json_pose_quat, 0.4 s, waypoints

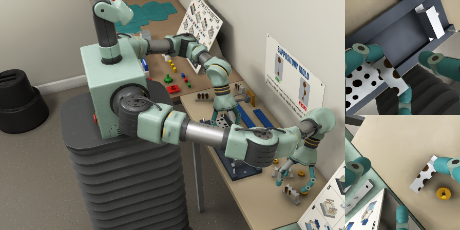R 503 -344 98, -42 -9 -90, 88 20 -43, 85, tips 0 -51 147, 44 25 147, -44 25 147. L 416 -30 105, 0 -42 -91, -1 -91 42, 53, tips 0 31 145, 34 -15 146, -33 -15 146. Base. Camera -49 -1193 1164, 16 78 -61, 96 -28 -10
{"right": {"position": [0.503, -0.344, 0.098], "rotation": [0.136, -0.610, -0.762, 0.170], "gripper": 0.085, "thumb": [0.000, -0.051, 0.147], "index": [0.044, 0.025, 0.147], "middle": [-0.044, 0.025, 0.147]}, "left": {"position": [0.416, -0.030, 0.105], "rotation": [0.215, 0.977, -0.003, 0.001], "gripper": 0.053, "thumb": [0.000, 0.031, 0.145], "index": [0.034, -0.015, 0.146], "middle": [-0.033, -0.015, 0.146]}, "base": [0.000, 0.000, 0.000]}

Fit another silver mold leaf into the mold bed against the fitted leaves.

{"right": {"position": [0.502, -0.343, 0.092], "rotation": [0.136, -0.610, -0.762, 0.171], "gripper": 0.082, "thumb": [0.000, -0.048, 0.147], "index": [0.041, 0.023, 0.147], "middle": [-0.041, 0.024, 0.147]}, "left": {"position": [0.416, -0.029, 0.100], "rotation": [0.219, 0.976, -0.003, 0.000], "gripper": 0.039, "thumb": [0.000, 0.030, 0.145], "index": [0.023, -0.013, 0.144], "middle": [-0.022, -0.013, 0.144]}}
